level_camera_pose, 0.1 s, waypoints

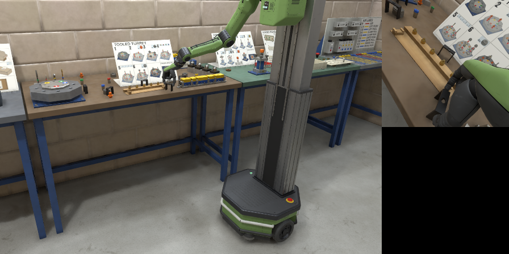R -126 564 1932, -2 100 -3, -83 0 56, 35, tips 15 13 124, 15 81 125, 6 44 74, -10 40 66. Base. Camera 1472, 1 41 91, 100 -3 0
R469641733498600497417500556035t500500500i500500500m500500500r500500500 B500500500

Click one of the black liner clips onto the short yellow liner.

R468641733498600496417500556037t500498500i500502500m500500501r500500501
